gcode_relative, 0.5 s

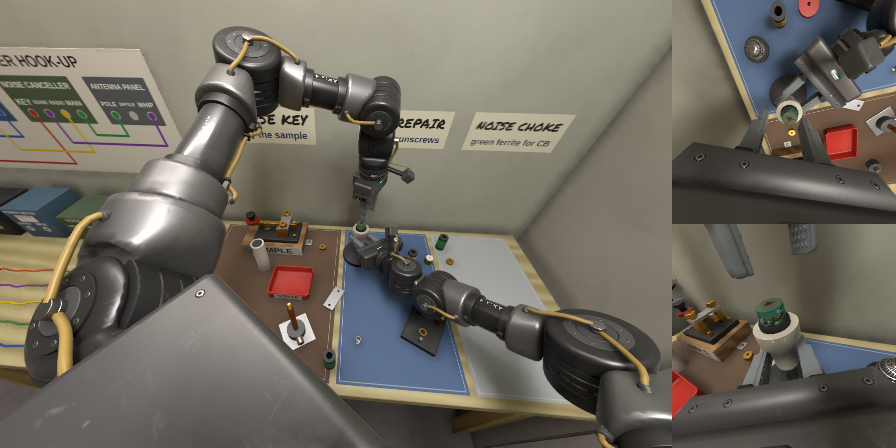R 542 310 83, 39 89 -26, 92 -40 0, 33. L 554 299 186, 1 0 -100, -99 -14 -1, 42. Base. Head 39 44. Camera 113 53 614, 56 46 -69, 63 -77 0

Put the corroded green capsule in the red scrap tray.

T1 G91 G1 X0.0 Y0.0 Z0.0 A0.0 B0.0 C0.0 S0.0
T2 G91 G1 X-8.5 Y6.0 Z-13.4
